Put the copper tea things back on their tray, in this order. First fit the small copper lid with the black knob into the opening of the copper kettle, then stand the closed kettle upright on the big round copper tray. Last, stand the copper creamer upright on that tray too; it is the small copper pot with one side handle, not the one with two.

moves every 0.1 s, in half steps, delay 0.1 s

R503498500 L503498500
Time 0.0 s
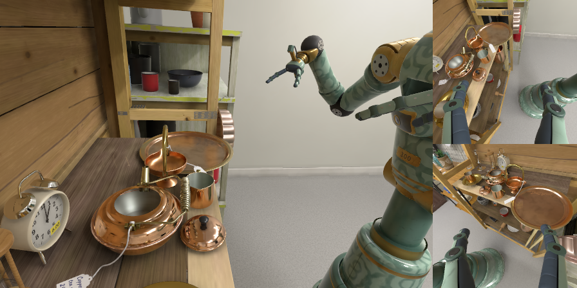C525 R552534432440558445437508577083t500451596i500549597e619555463 L554522318468565569594514530083t500550596i500451597e612531263

R503504500 L503504500
R503516500e501514501 L503516500e496520501
R503530500e500528503 L503530500e493538501
R501540501e501538501 L503540500e494548503
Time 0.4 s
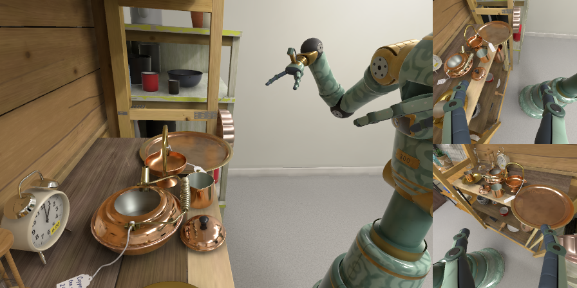C525 R552537432440558445437508577083t500450596i500549597e620557462 L554525318469565569594514530083t500550596i500451597e612533263

R501550501e507544496 L503550500e501550501
R503546500e504542499 L503546500e500546500
R503540500e499540501 L503540500e496544501
R501540499e499540501 L501542501e496546501
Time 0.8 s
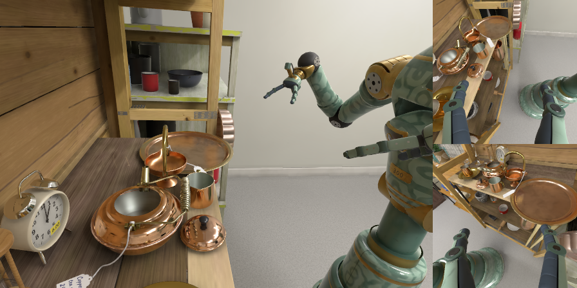C525 R552547432440558445437508577083t500450596i500549597e621566462 L554535318468565569594514530083t500550596i500451597e612543263

R501542499e500540500 L501542501e496546501
R503538500e499540501 L503538500e496544501
R504538501e499540501 L504538499e497544500
R501536501e497538503 L503536500e494544500
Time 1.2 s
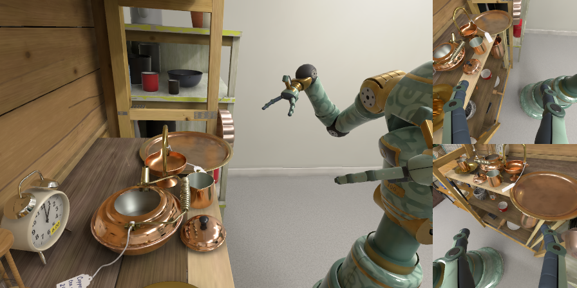C525 R552556432440558445437508577083t500450596i500549597e621575462 L554544318468565569594514530083t500550596i500451597e611553264

R501528501e493532507 L503528500e489538500
R503512500e494518506 L503512500e492524500
Re499504501
hold
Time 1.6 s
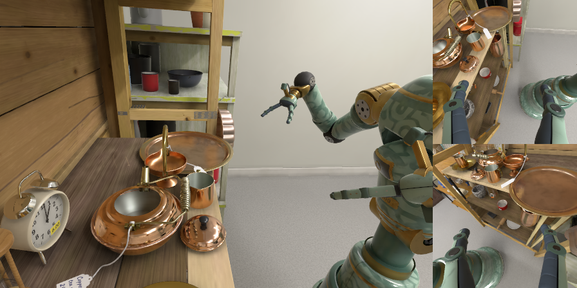C525 R551561432440558445437508577083t500450596i500549597e620582463 L554549318468565569594514530083t500550596i500451597e610561264

hold
hold
L490506504500492500500t500499500i500502500
L477512511501484499500t500489500i500512500
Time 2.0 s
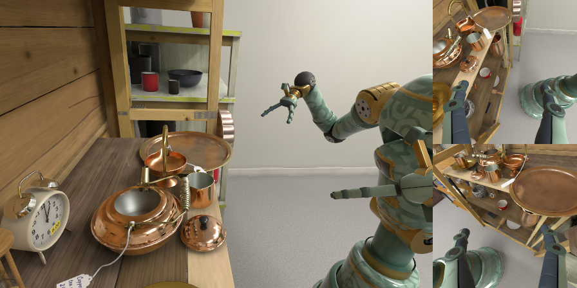C525 R552561432440558445437508577083t500450596i500549597e620582463 L554549318468565569594514531083t500550596i500451597e610561264

L465518518503478497500t500488500i500512500
L455524522503472497500t500489500i500511500
L450526524503468497500t500492499i500510499
L448526524501466496500t500494500i500511500
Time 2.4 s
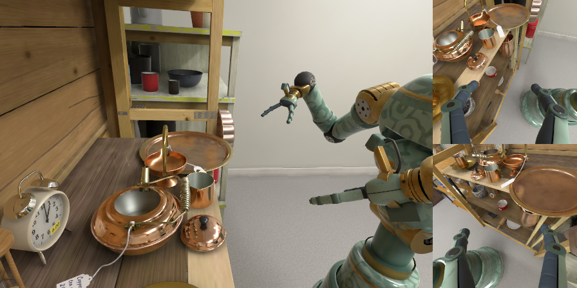C525 R552561432440558445437508577083t500450596i500549597e620582463 L545554322457565563587511548063t500537597i500463597e606563265

L448526524503466494500t500495500i500511500
L448526524504466496500t500495500i500507500
L446526525503466497500t500494500i500505500
L448526527503468497500t500493500i500504500
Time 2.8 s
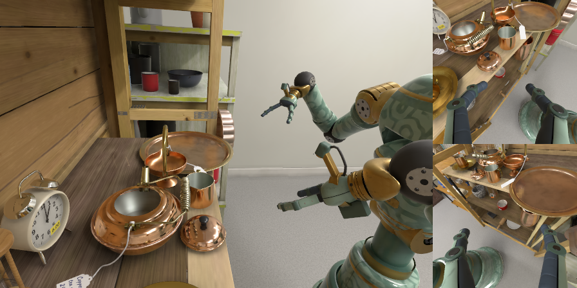C525 R552561432440558445437508577083t500450596i500549597e620582463 L532560327444566551572507569045t500530597i500474597e597567270

L448526524503468497500t500498500i500502500
L448526524501466496500t500493499i500517496
L448528524501466496500t500496500i500502500
L448526524503466497500t500487497i500517495
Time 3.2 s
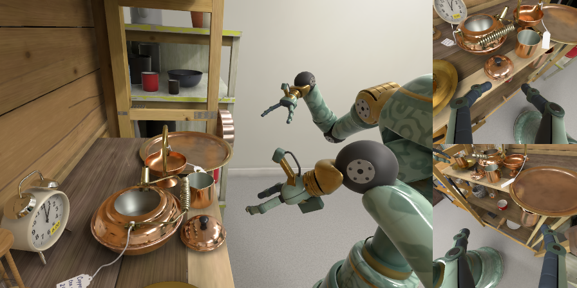C525 R552561432440558445437508577083t500450596i500549597e620582463 L519566333435567537552504585030t500524596i500483596e587571279

L452524522503468497500t500499500i500494501
L457520520503472497500i500494501
L469516514503480497500
L480510508501486499500
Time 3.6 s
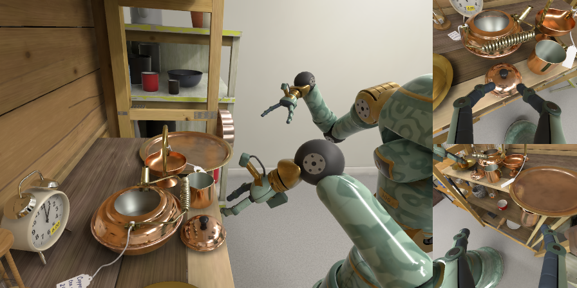C525 R552561433440558445437508577083t500450596i500549597e620582463 L509572337430568523532501595028t500520596i500482596e579574289

L491504503
L500500500
L501500499500500500500
hold
L501500499
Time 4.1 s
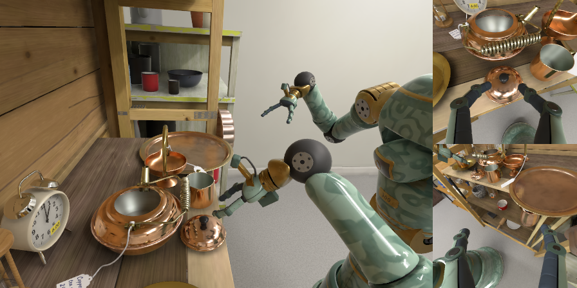C525 R552561433440558445437508577083t500450596i500549597e620582463 L506573338430568520528500596032t500522596i500479597e577574292

L494512500
L486528503
L480536506e498516518
L480536506e497516520
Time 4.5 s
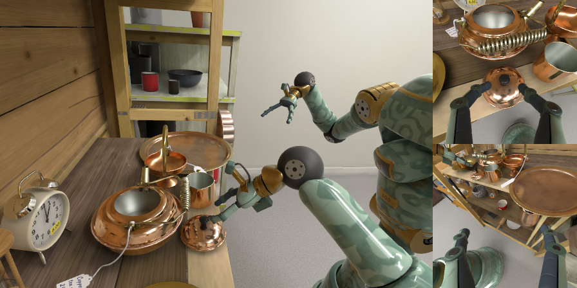C525 R552561433440558445437508577083t500450596i500549597e620582463 L504577339430568520528500596032t500522596i500479597e577575292

L482530504
L486526503
L493514501
hold
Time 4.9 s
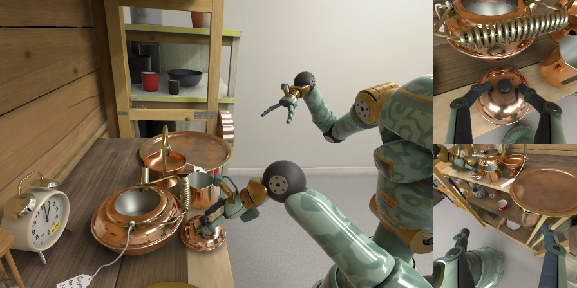C525 R552561433440558445437508577083t500450596i500549597e620582463 L500584340430568520528500596032t500522596i500479597e577578296

hold
L503498497
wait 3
L504496496
hold
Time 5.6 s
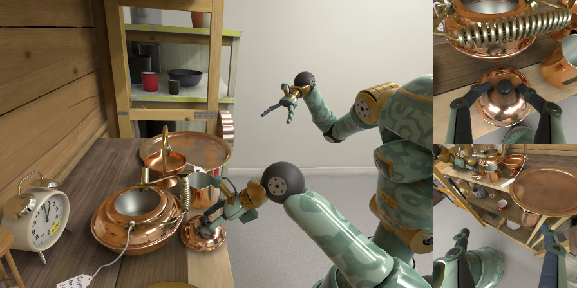C525 R552561433440558445437508577083t500450596i500549597e620582463 L500584340430568520528500596032t500522596i500479597e577578296

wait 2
L503498500t500495500i500505500
L504496499
hold
Lt500496500i500505500
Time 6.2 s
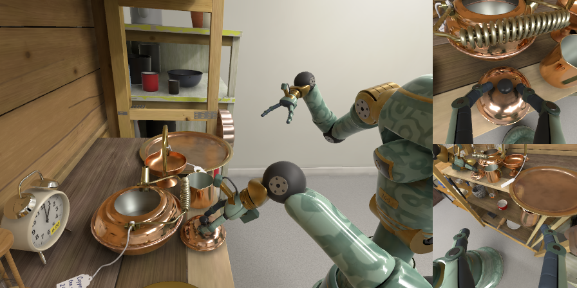C525 R552561433440558445437508577083t500450596i500549597e620582463 L500584340430568520528500596026t500518596i500482597e577578295

Lt500496500i500505500
Lt500496500i500505500
Lt500496500i500505500
Lt500496500i500505500
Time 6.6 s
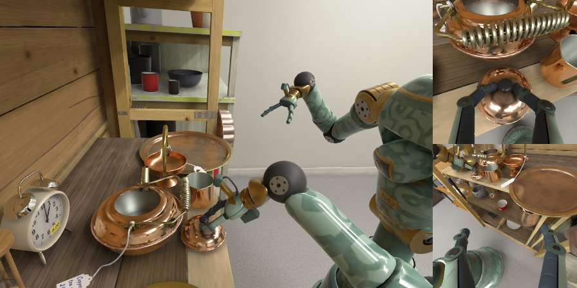C525 R552561433440558445437508577083t500450596i500549597e620582463 L500584339430568520528500596016t500514596i500487597e577578295

Lt500499500i500501500
Lt500496498i500507497
Li500508497
Lt500494498i500509497
hold
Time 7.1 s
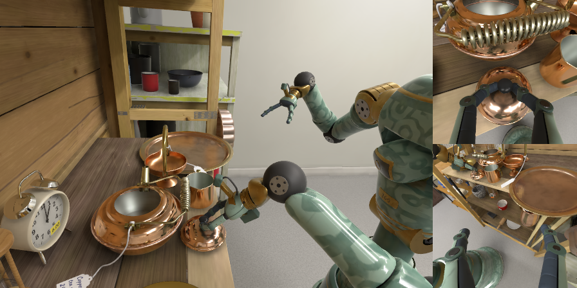C525 R552561433440558445437508577083t500450596i500549597e620582463 L500584339430568520528500596012t500512596i500489597e577578295

hold
L516484502500498500500i500508497
L530466502i500509497
L540446503500498500500t500494498
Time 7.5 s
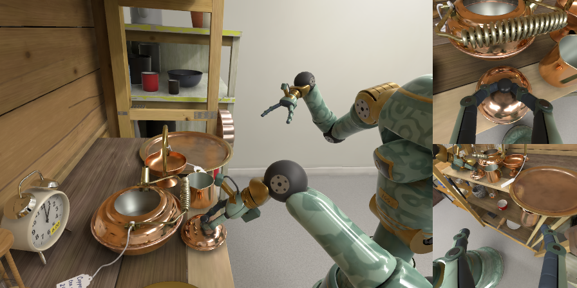C525 R551561433440558445437508577083t500450596i500549597e620582463 L501582340430568520527500596011t500511596i500489597e577578295

L538430504501496499500
L523418503501496499500
L500414500500496500500i500510496
L472430500500494500500t500493497i500511495e462460527
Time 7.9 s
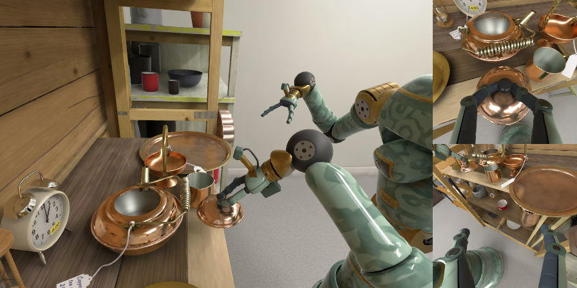C525 R552561433440558445437508577083t500450596i500549597e620582463 L508568341430569518525500597011t500511596i500489597e574572294

L453454501t500492497i500512495
L455474503500498500500i500512495
L469488500
L484496498500498503500
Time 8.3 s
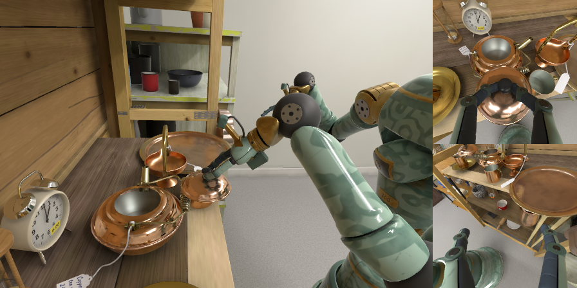C525 R551561433440558445437508577083t500450596i500549597e620582463 L499557341429569516522500598010t500511596i500490596e567565299

hold
L503500497500500500500
hold
L500498497
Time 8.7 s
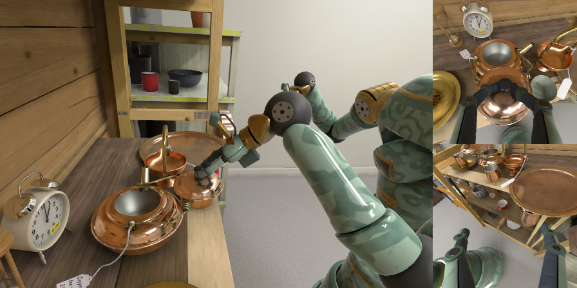C525 R552561433440558445437508577083t500450596i500549597e620582463 L497557341429568515521500598010t500511596i500490596e566564300

L479500498
L452502500500498500500
L425502501
L408504501500498500500
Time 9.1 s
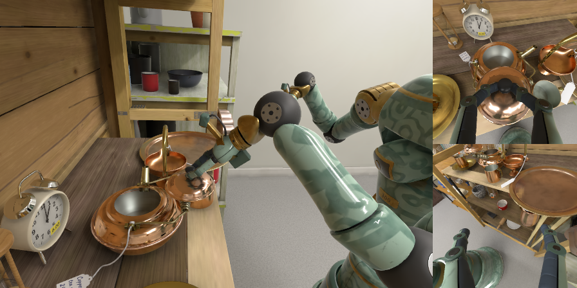C525 R552561433440558445437508577083t500450596i500549597e620582463 L491557341429569515520500598010t500511596i500490596e564562303

L408508501
L421512500501496501500
L455526497
L487540496
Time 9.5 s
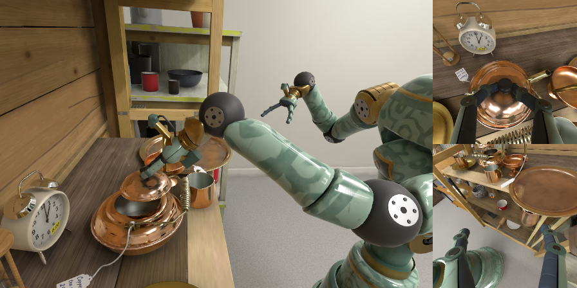C525 R551561433440558445437508577083t500450596i500549597e620582463 L471559342428568514519500598010t500511596i500490596e558551315

L500536494
L504526496500500500500
L504514499
hold
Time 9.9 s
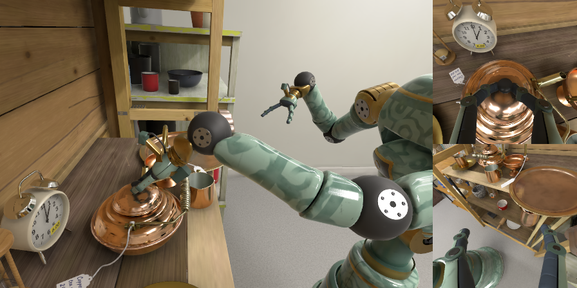C525 R552561432440558445437508577083t500450596i500549597e620582463 L469567341428568514518500598010t500511596i500490596e558554316

hold
hold
R485496482506494503500t500508500i500488500 Lt500496499i500506498
R465494464513490507500t500512500 L503496497t500501500i500501500
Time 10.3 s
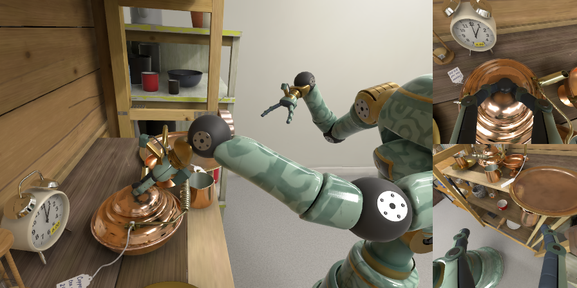C525 R552561433440558445437508577083t500450596i500549597e620582463 L469568341428568514518500598009t500510596i500491596e558554316

R455494449517486509500t500511500i500489500 Lt500502500i500498500
R452494435520484509500t500509499i500490499 Lt500504500i500496500
R455492426521484510500t500507500i500489500 Lt500510500i500489500
R462492428520484511500t500506500i500489500 Lt500522500i500477500
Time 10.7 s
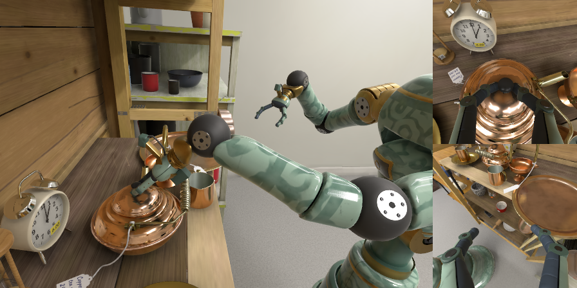C525 R542560422442561446429495571062t500463597i500536597e610573469 L469567341428568514518500598014t500513596i500489597e558554316

R475496443514488509500t500505500i500495500 Lt500529500i500468500
R486498460510490504500t500506500i500496500 Lt500528500i500470500
R490498470507492504500t500507500
R490498473507494504500t500503500i500488498e469474497
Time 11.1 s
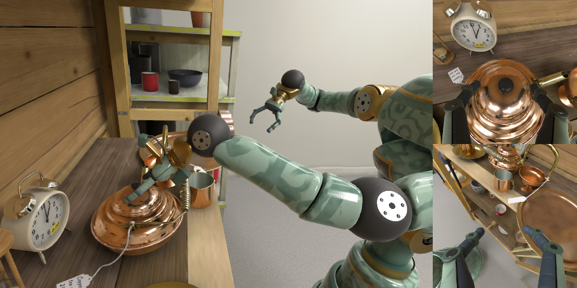C525 R535560409444564448423483562046t500470597i500527597e600554475 L469567341428568514518500598071t500542597i500460598e558554316

R490498473508494503500t500499500i500499500
R479498459513490504500t500501500 L513484496e501504499
R465498439517486509500 L526464492
R457494425520482511500i500502500 L548460475500504500500
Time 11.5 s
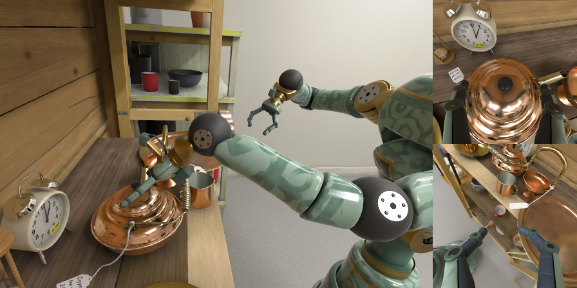C525 R531560403444566449421476556039t500473597i500522597e590556471 L470566341428568514518500598083t500550597i500451597e559554316

R455490423523482511500 L574466455499508499500
R457490425523482511500 L588480441499510499500
R457492428521482510500 L592488437500510497500
R455494429521484510500 L592490437500512497500e550530425
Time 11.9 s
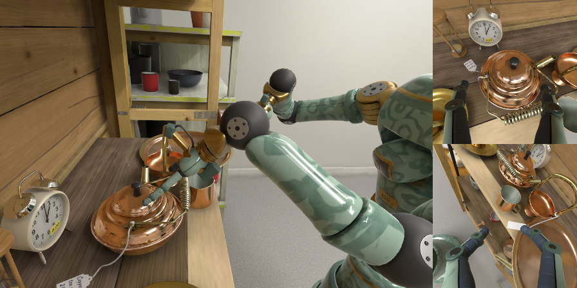C525 R521558387445569453417462540038t500475597i500524597e569563454 L484560333430569517523500597083t500550597i500451597e564560301

R455494429521484510500 L591492438499512499500
R457496430520482511500 L589494437499512499500
R457496430520482511500 L591492436500512497500
R457502430523482511500 L589492440500512497500
